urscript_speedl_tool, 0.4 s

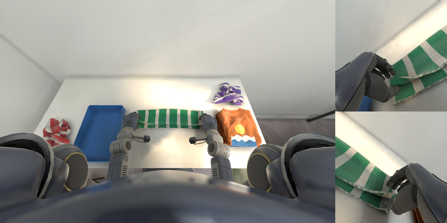R 205 633 260, 1 93 38, 5 -38 92, 28, tips 15 26 124, 22 68 126, 4 69 126, -13 67 123, -30 70 111. L -182 633 271, 0 93 38, 2 38 -93, 27, tips 15 -27 125, 22 -68 127, 4 -68 126, -13 -68 123, -29 -70 111. Base. Head 0 62. Camera 666, 0 88 47, 100 0 0

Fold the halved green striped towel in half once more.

speedl(in_tool([-0.001, -0.013, -0.021, 0.00, 0.00, 0.00]), a=5) # right
rq_move(132) # right
set_thumb([-0.001, -0.004, 0.001]) # right
set_index([0.000, 0.000, 0.000]) # right
set_middle([0.000, 0.000, 0.000]) # right
set_ring([0.003, 0.010, -0.002]) # right
set_little([0.005, 0.008, -0.002]) # right
speedl(in_tool([0.000, 0.014, -0.019, 0.00, 0.00, 0.00]), a=5) # left
rq_move(133) # left
set_thumb([0.000, 0.000, 0.001]) # left
set_index([-0.002, -0.005, -0.002]) # left
set_middle([-0.002, -0.006, 0.001]) # left
set_ring([0.001, -0.009, -0.002]) # left
set_little([0.001, -0.007, 0.001]) # left
set_base([0.000, 0.000, 0.000])
set_head([0.00, 0.00])
